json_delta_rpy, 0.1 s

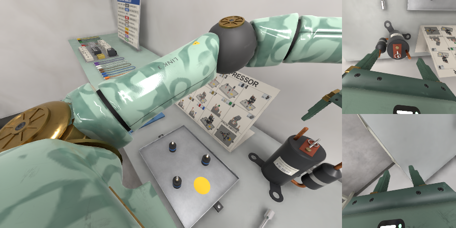R 563 -397 104, 6 33 -94, 38 87 32, 52. L 582 5 268, 12 11 -99, 24 96 14, 103. Base. Head 54 43. Camera 157 67 522, 43 59 -68, 81 -59 0

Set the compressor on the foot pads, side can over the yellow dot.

{"right": {"position": {"x": 3.1, "y": 11.2, "z": 0.4}, "rotation": {"roll": 1.1, "pitch": 2.6, "yaw": -2.5}}, "left": {"position": {"x": 2.3, "y": 0.8, "z": -1.3}, "rotation": {"roll": -0.4, "pitch": 0.6, "yaw": 4.1}}}
